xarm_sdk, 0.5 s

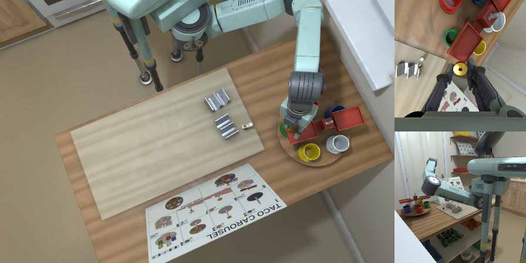R 702 37 223, 29 2 -96, 93 23 29, 28. Base. Camera 646 -304 1120, -13 11 -99, 62 78 0
arm.set_servo_cartesian([702.2, 36.7, 223.3, 163.1, 3.0, 102.8])
arm.set_gripper_position(196)
base.move(0.0, 0.0, 0.0)

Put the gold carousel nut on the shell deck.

arm.set_servo_cartesian([751.0, 141.4, 239.7, 180.3, -0.1, 127.6])
arm.set_gripper_position(130)
